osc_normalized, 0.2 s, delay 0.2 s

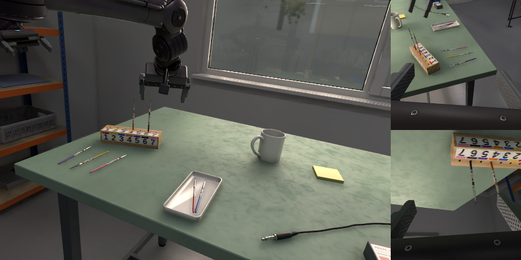R 533 -484 192, 48 42 -77, -64 77 2, 110. L 428 15 275, -13 -93 -33, -97 19 -13, 110. Camera -103 -964 380, 82 46 -34, 52 -85 9

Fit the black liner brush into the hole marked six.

done
